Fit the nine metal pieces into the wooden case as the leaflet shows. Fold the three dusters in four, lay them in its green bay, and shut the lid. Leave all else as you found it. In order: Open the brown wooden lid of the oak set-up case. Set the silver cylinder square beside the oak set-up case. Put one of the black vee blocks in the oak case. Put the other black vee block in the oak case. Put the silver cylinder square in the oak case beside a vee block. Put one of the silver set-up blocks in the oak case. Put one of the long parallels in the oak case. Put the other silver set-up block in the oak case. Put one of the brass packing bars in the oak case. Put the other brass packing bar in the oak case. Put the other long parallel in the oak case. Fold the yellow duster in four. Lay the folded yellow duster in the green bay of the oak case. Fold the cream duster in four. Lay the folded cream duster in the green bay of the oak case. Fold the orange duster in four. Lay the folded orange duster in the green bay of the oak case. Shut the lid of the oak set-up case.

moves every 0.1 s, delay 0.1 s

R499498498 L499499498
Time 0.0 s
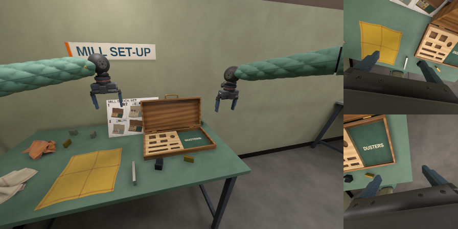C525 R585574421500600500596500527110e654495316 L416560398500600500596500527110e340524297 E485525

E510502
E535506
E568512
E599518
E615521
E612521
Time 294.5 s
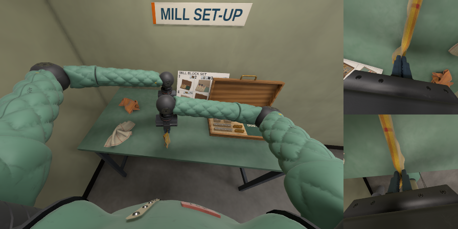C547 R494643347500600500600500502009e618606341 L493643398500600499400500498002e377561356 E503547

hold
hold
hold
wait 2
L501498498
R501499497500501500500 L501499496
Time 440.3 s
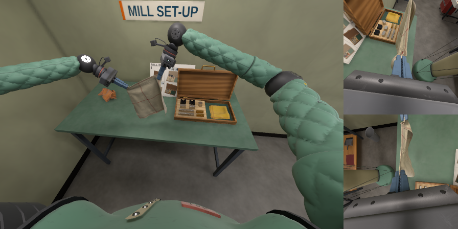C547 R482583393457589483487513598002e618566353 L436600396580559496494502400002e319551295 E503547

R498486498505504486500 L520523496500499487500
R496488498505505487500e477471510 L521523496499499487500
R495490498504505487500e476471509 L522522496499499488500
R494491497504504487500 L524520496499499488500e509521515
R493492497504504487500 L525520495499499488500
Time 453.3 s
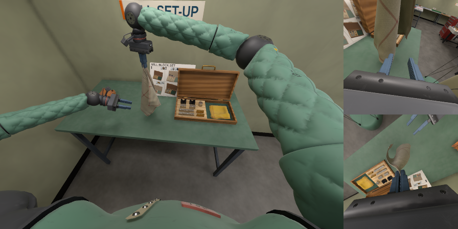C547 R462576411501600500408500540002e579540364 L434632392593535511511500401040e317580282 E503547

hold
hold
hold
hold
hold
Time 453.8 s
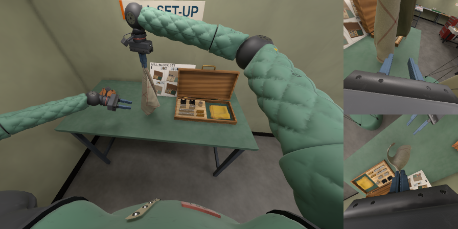C547 R462576411501600500408500540002e579540364 L434632392593535511511500401040e317580282 E503547

hold
hold
hold
hold
hold
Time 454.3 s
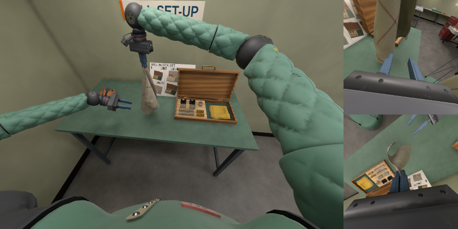C547 R462576411501600500408500540002e579540364 L434632392593535511511500401040e317580282 E503547

hold
hold
hold
hold
hold
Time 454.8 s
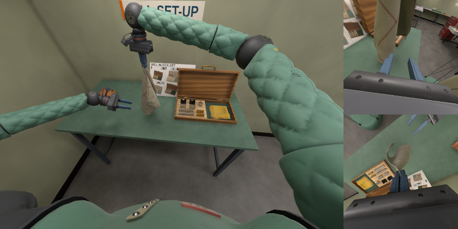C547 R462576411501600500408500540002e579540364 L434632392593535511511500401040e317580282 E503547

hold
hold
hold
hold
hold
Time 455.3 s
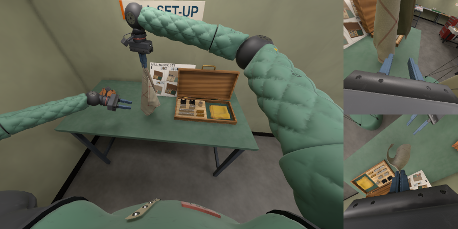C547 R462576411501600500408500540002e579540364 L434632392593535511511500401040e317580282 E503547

hold
hold
hold
hold
hold
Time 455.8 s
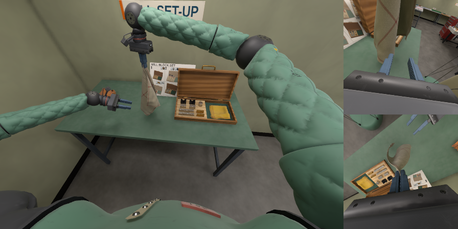C547 R462576411501600500408500540002e579540364 L434632392593535511511500401040e317580282 E503547

hold
hold
hold
hold
hold
L504498498500499498500
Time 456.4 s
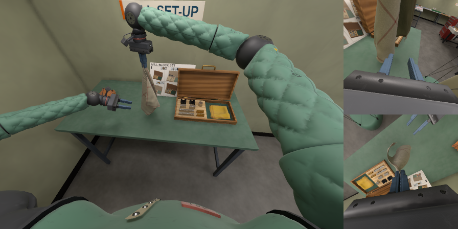C547 R462576411501600500408500540002e579540364 L434632392593535511511500401040e317580282 E503547

L509497498500498496500
L514496497501497494500
L519495496502496492500
L524495495502495490500e508529500
L528495494502494488497e510538497
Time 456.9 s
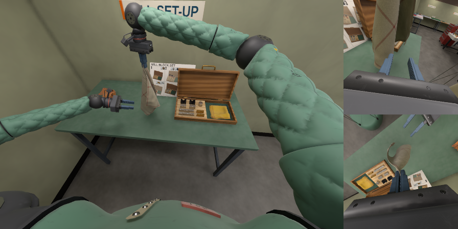C547 R462576411501600500408500540002e579540364 L439631391595526515516500401040e318583281 E503547

L525495495502494489500e511541495
L520495496502495490500e511537495
L516496496502496492500e511533496
L512497497501497494500e510526498
L506497498e507516501
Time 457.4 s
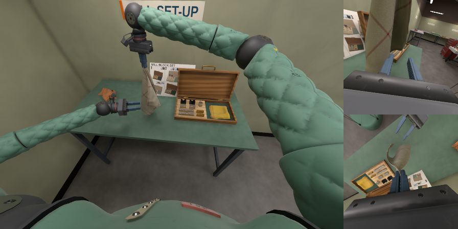C547 R462576411500600500408500540002e579540364 L450630390597508524524500403037e321599277 E503547

hold
hold
hold
hold
hold
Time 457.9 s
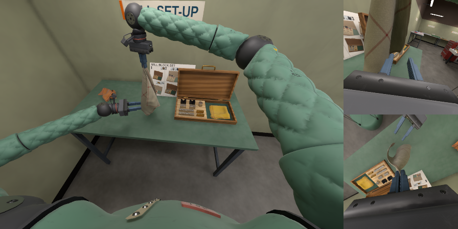C547 R462576411501600500408500540002e579540364 L451629390597507525525499403037e322602276 E503547

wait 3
L504498499501501501500
L506498500500503502500e507510509
L509498501500505503500e510512514
L511499502500507503497e512513517
L515498502500508504500e514513520
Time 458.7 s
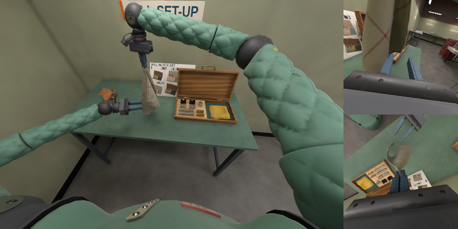C547 R462576411501600500408500540002e579540364 L453629390597509521521500402037e324604279 E503547

L517499502500508504500e516517520
L518500502
L518500501
L516500501
L514500500
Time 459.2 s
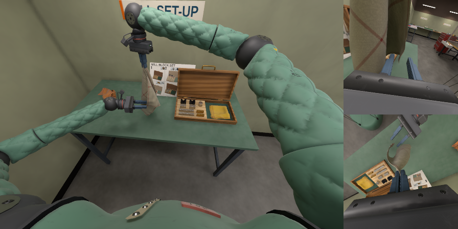C547 R462576411501600500408500540002e579540364 L460630392598513512512501401034e329609286 E503547

L511500500
L507499499
L504499499
hold
hold
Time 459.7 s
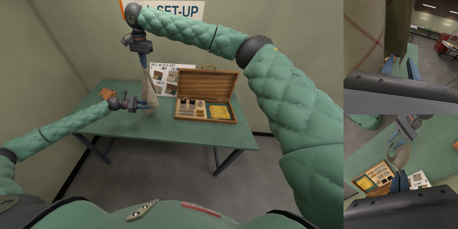C547 R462576411501600500408500540002e579540364 L465630392598513512512501401034e331611288 E503547

hold
hold
hold
hold
L501498499500500501488
hold
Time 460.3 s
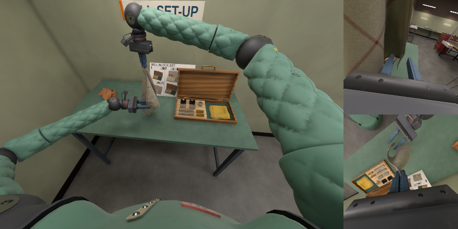C547 R462576411501600500408500540002e579540364 L465630392598513512512501401034e331611288 E503547

L501498499500500500500
hold
hold
L501498499500500500488
hold
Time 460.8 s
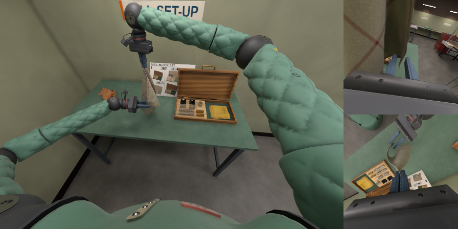C547 R462576411501600500408500540002e579540364 L465630392598514512512500401022e331611288 E503547

L501499499500500500490
hold
hold
L501498498
hold
hold
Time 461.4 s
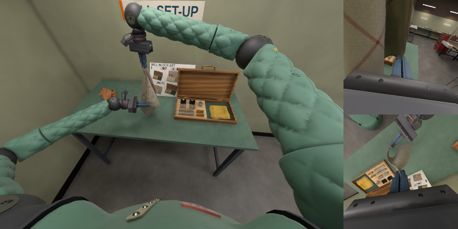C547 R462576411501600500408500540002e579540364 L465630392598514512512500401002e331611288 E503547

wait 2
R503498500500499500500 L502497497499499501500
R505497501 L502495495498497503500
R507496503499498501500 L503492493496495504500
R508496504499498501500 L504490491495494506500
R510496505499497501500 L505489488493493507500
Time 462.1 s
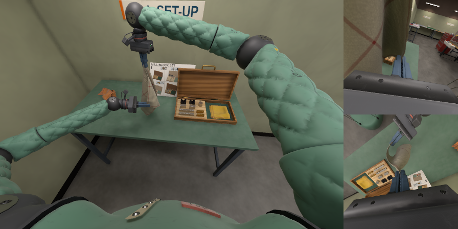C547 R463575412500600500408500538002e580540364 L465629391597517515516497401002e329607287 E503547

R511496506499496500500 L505488487492491508500
R512497507498496500500 L505487486492490509500
R512499507498496501500 L505487486492490509500
R512502506498496501500 L504487486491490509500e494467509
R512504505499496501500 L505487486491490509500e497473509
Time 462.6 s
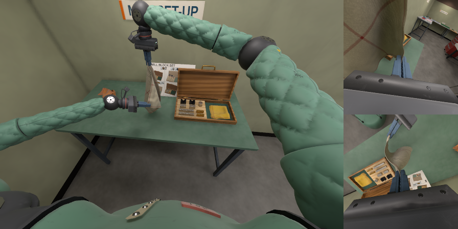C547 R469575416499600497405501532002e582541364 L467624385591533527532488406002e322588289 E503547

R511506505499496500500 L506487486491490509500e499476510
R511506504499496500500 L505488487491490509500
R510509503498496500500 L505489487491490509500
R509509502498497501500 L505489487492490509500
R508510501499497501500e498507501 L506490487492490508500
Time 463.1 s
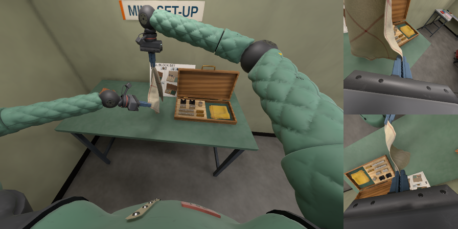C547 R474579419499600494403501526002e585544364 L469618379579551535550480416002e320576292 E503547

R508510501499497501500 L506490487491490508500
R508511500499497500500 L505491487491490508500
R508512500499498500500 L505491487491489509500
R507511499499498500500 L505491488492489509500
R507511499499498500500 L505492488492490509500
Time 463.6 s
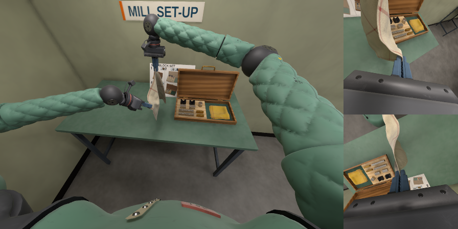C547 R477586420499600491402501521002e588549363 L471615373563567539567477430002e323576298 E503547

R506512499499498500500 L505493488491490509500
R506512499499498501500 L505493488491490509500
R506512498499498501500 L505494489492490509500
R506511498500498501500 L506494489492490509500
R505511498500498500500 L506495489491490508500
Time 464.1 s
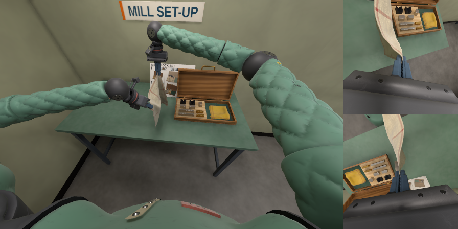C547 R480593420498599489402500518002e590553363 L473612367545581538582480447002e329575309 E503547

R505512498499498500500 L506495488491490508500
R505512498499498500500 L505496489492490509500
R505512498499498501500 L505496490492490509500
R506512498e498507500 L506497490491490509500e521494528
R506512498500498500500 L506497490491490509500
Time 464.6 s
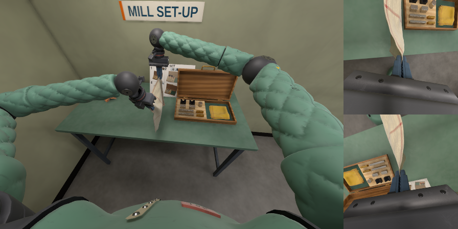C547 R482600420498599488401500514002e592557362 L475610362526592531593486465002e339574323 E503547

R506511497500498500500 L506497490491490509500
R505511497499498500500 L506496491492491508500e520490522
R504510497 L505497491493492507500e519488519
R503508498499499500500 L504497492494492507500
R503506498500499501500 L503498493495494505500
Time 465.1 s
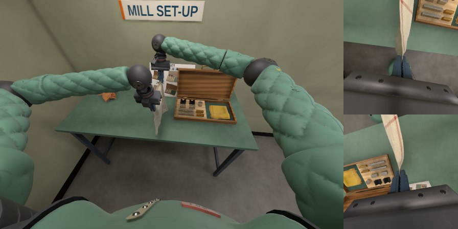C547 R484606419499599487401500511002e593559361 L477608358508598520598496482002e349567335 E503547

R502504498500499501500 L503498496496496503500
L502498497498498502500
R501499498
hold
hold
